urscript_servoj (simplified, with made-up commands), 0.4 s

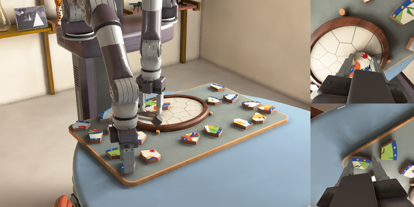R joints 14 64 22 50 0 44 98, 564 -318 36, 0 0 -100, -93 37 0, 55. L joints -43 48 18 99 0 15 -14, 340 -72 47, 0 0 -100, -83 -55 0, 53. Torso joints 680. Base. Camera 1406 -833 688, -73 53 -43, 59 81 0
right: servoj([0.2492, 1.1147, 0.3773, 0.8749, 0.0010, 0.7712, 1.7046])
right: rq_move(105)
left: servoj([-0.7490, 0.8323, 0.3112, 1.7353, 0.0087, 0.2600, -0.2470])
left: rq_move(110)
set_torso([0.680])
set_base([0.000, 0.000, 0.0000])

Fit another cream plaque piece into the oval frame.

right: servoj([0.2472, 1.0607, 0.3891, 0.9134, 0.0009, 0.7746, 1.7068])
right: rq_move(130)
left: servoj([-0.7465, 0.8035, 0.3062, 1.7530, 0.0086, 0.2762, -0.2494])
set_base([0.000, 0.000, -0.0001])
